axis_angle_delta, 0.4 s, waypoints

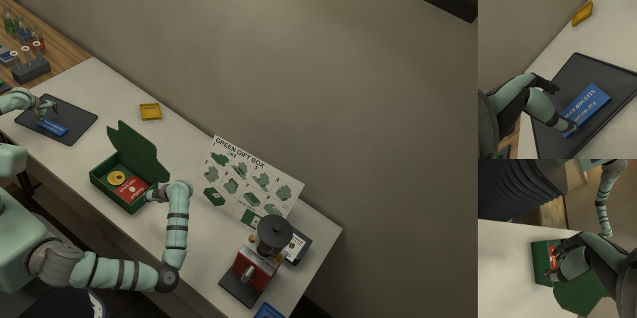R 466 -209 1021, 33 17 -93, -52 85 -3, 30, tips 12 18 104, 18 61 106, 4 61 105. L 509 464 941, 0 0 -100, -99 -14 0, 70, tips 13 2 104, 18 -80 107, 4 -81 105. Base. Camera -137 -731 2316, 59 24 -77, 57 -80 19

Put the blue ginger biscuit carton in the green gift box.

right rotation: 1.00 0.01 0.03 0.1; gripper: 3.1; thumb: 0.0 0.0 0.1; index: 0.0 0.0 0.0
left position: -0.1 -0.3 -6.1; rotation: 0.00 0.06 1.00 1.4; gripper: 7.0; thumb: 0.0 0.0 0.0; index: 0.1 -0.3 -0.2; middle: 0.0 0.0 0.0
base: 0.0 0.0 0.0
